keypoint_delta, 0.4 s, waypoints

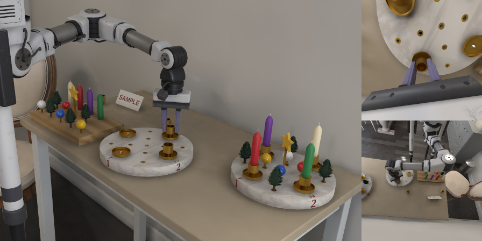R -8 511 1220, 0 100 -1, -100 0 10, 28. Base. Camera 575, 2 37 93, 100 -5 0

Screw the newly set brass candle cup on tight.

R501499500463500487538500512 B500500500
